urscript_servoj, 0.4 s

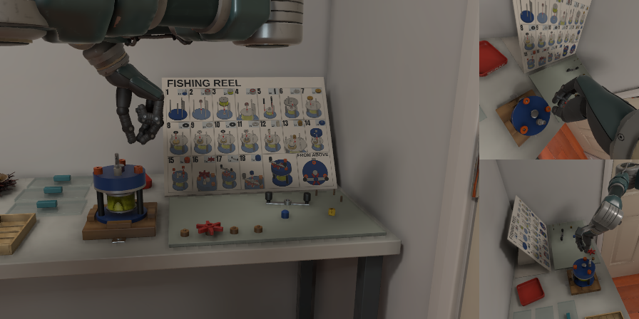R joints 87 58 -91 118 -120 104 -59, 492 -250 182, -3 10 -100, 44 -89 -10, 3, tips 15 38 125, 24 55 125, 6 56 125, -10 40 67, -21 39 60. Torso joints 769. Base. Camera -369 -321 361, 96 -14 -26, -14 -99 1
servoj([1.5225, 1.0162, -1.5835, 2.0536, -2.0964, 1.8186, -1.0343])
rq_move(247)
set_thumb([0.015, 0.038, 0.125])
set_index([0.024, 0.055, 0.125])
set_middle([0.006, 0.056, 0.125])
set_ring([-0.010, 0.040, 0.067])
set_little([-0.021, 0.039, 0.060])
set_torso([0.769])
set_base([0.000, 0.000, 0.0000])

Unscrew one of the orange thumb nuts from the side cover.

servoj([1.5812, 0.8371, -1.6699, 1.7644, -1.7527, 2.0356, -0.3978])
rq_move(248)
set_index([0.023, 0.056, 0.125])
set_ring([-0.010, 0.040, 0.066])
set_little([-0.021, 0.039, 0.059])
